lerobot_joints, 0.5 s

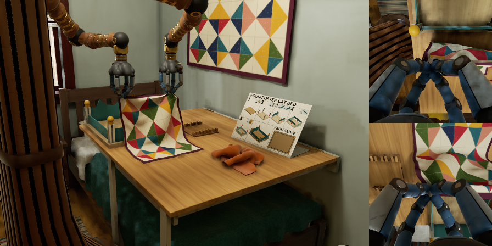R joints 19 81 -112 85 82 -66 -53, 685 3 299, 0 2 -100, -55 84 2, 9, tips 0 -15 175, 13 -1 174, 0 14 174, -14 -1 174. L joints 45 59 -114 129 51 -94 -57, 411 73 300, 0 2 -100, 84 55 2, 5, tips 0 14 175, 10 -1 173, 0 -10 173, -6 2 170. Torso joints 671. Base. Camera -493 -1335 645, 67 69 -29, 72 -69 2
{"right_j1.pos": 18.8, "right_j2.pos": 81.1, "right_j3.pos": -112.2, "right_j4.pos": 85.4, "right_j5.pos": 82.3, "right_j6.pos": -65.9, "right_j7.pos": -53.2, "right_grip.pos": 5, "right_thumb_x.pos": 0.0, "right_thumb_y.pos": -15.3, "right_thumb_z.pos": 175.2, "right_index_x.pos": 12.9, "right_index_y.pos": -1.3, "right_index_z.pos": 173.7, "right_middle_x.pos": -0.3, "right_middle_y.pos": 13.6, "right_middle_z.pos": 173.9, "right_ring_x.pos": -14.5, "right_ring_y.pos": -0.9, "right_ring_z.pos": 174.0, "left_j1.pos": 45.1, "left_j2.pos": 59.0, "left_j3.pos": -114.5, "left_j4.pos": 129.4, "left_j5.pos": 50.9, "left_j6.pos": -94.4, "left_j7.pos": -56.8, "left_grip.pos": 2, "left_thumb_x.pos": 0.0, "left_thumb_y.pos": 14.2, "left_thumb_z.pos": 175.2, "left_index_x.pos": 10.1, "left_index_y.pos": -0.7, "left_index_z.pos": 173.0, "left_middle_x.pos": -0.3, "left_middle_y.pos": -10.1, "left_middle_z.pos": 173.1, "left_ring_x.pos": -5.7, "left_ring_y.pos": 2.3, "left_ring_z.pos": 170.3, "t1.pos": 671.1, "forward.pos": 0.0, "left.pos": 0.0, "turn_left.pos": 0.0}

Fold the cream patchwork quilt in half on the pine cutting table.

{"right_j1.pos": 17.5, "right_j2.pos": 76.2, "right_j3.pos": -114.4, "right_j4.pos": 78.5, "right_j5.pos": 80.3, "right_j6.pos": -60.5, "right_j7.pos": -56.9, "right_grip.pos": 0, "right_thumb_x.pos": 0.0, "right_thumb_y.pos": 1.5, "right_thumb_z.pos": 164.2, "right_index_x.pos": -10.6, "right_index_y.pos": -0.2, "right_index_z.pos": 156.9, "right_middle_x.pos": -0.4, "right_middle_y.pos": -9.7, "right_middle_z.pos": 157.7, "right_ring_x.pos": 9.9, "right_ring_y.pos": 0.1, "right_ring_z.pos": 157.2, "left_j1.pos": 42.2, "left_j2.pos": 56.3, "left_j3.pos": -118.3, "left_j4.pos": 121.3, "left_j5.pos": 45.8, "left_j6.pos": -90.5, "left_j7.pos": -58.0, "left_grip.pos": 0, "left_thumb_x.pos": 0.0, "left_thumb_y.pos": -2.9, "left_thumb_z.pos": 163.9, "left_index_x.pos": -12.6, "left_index_y.pos": 0.1, "left_index_z.pos": 156.8, "left_middle_x.pos": -0.3, "left_middle_y.pos": 12.8, "left_middle_z.pos": 157.0, "left_ring_x.pos": 11.1, "left_ring_y.pos": 0.3, "left_ring_z.pos": 158.1, "t1.pos": 671.2, "forward.pos": 0.0, "left.pos": 0.0, "turn_left.pos": 0.0}
